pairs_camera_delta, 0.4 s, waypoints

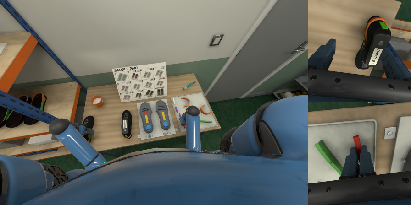R 232 166 846, 0 50 87, -96 24 -14, 9. L -450 206 700, -8 43 90, -98 13 -15, 94. Base. Head -10 60. Camera 852, 0 -50 -87

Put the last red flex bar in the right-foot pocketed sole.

R: position x=-55 y=-50 z=-6 rotation rx=+0.1 ry=-12.6 rz=-21.8 grip=-9 | L: position x=+0 y=+0 z=+0 | base forward=+0 left=+0 turn_left=+0.0 | head pan=-0.1 tilt=-0.1
